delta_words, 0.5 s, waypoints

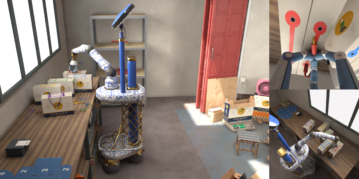R -740 844 2757, -14 99 -7, -15 -9 -98, 1, tips 0 -9 132, 9 5 133, -6 3 134. Base. Camera 1039, 0 36 93, 100 1 0

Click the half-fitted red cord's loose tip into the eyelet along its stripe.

R up 35 near 1 close 1t500502499i496498498m505497496 B500500500
